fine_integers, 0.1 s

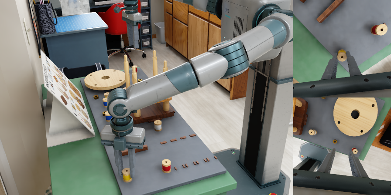R 517 -312 214, 0 0 -100, 21 -98 0, 45. L 766 427 47, 0 1 -100, -86 51 0, 28. Base. Camera 917 1204 749, -25 -84 -48, -95 31 -5
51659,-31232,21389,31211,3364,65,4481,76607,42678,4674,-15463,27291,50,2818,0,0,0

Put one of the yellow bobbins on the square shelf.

51666,-31248,21385,31222,3364,67,4481,76481,42502,5169,-15545,27295,54,2302,3,13,3
